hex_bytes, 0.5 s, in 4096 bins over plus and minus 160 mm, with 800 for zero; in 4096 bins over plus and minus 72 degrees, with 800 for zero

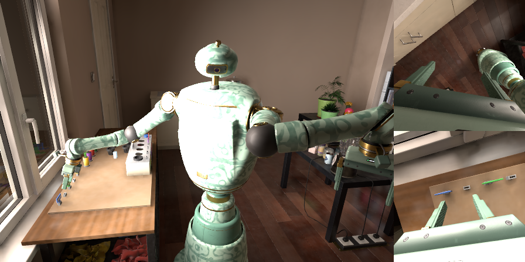R -644 667 1073, -34 94 -4, -13 -1 99, 62. L 460 380 578, 0 100 0, -80 0 60, 110. Base. Camera 772, 0 33 94, 100 -1 0

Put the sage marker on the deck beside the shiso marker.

90A6219728008008006FB800800800800800800000800800800
